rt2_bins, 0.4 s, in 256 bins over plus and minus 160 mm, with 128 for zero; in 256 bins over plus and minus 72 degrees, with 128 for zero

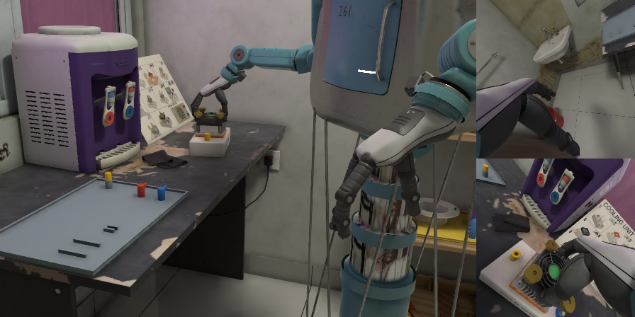R 161 -657 817, -1 0 -100, 86 -51 -1, 76, tips 15 1 124, 24 92 125, 6 92 125. L 350 340 921, 0 0 -100, -100 0 0, 96, tips 15 12 123, 21 -106 124, 4 -106 125. Base. Camera 740 742 1163, -42 -86 -31, -90 43 2

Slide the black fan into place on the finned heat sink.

0 125 126 128 127 128 129 98 130 142 124 127 120 127 128 121 126 128 128 128 128 128 128 0 128 128 128 128 128 128 128 128 128 128 128 128
